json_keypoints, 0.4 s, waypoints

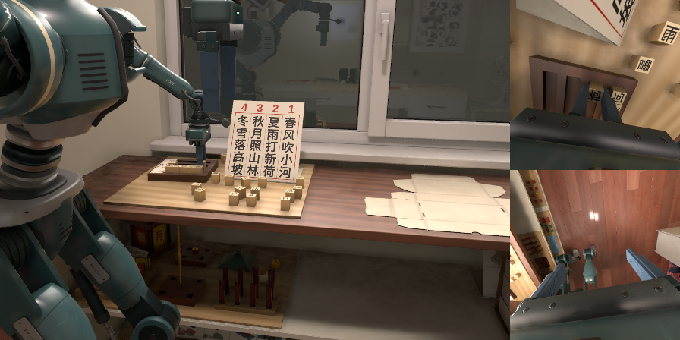R 401 -262 391, 0 0 -100, 0 -100 0, 110. L 170 582 53, 1 0 -100, -1 -100 0, 23. Base. Camera 523 -895 478, -11 95 -28, 99 12 0
{"right": {"points": [401.1, -262.0, 511.4, 401.2, -196.8, 391.5, 401.1, -326.8, 391.4]}, "left": {"points": [168.9, 583.0, 173.3, 169.6, 561.1, 53.4, 170.1, 603.8, 53.2]}, "base": [0.0, 0.0, 0.000]}

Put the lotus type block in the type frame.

{"left": {"points": [169.8, 582.7, 166.3, 170.7, 572.2, 46.4, 170.9, 592.2, 46.3]}}
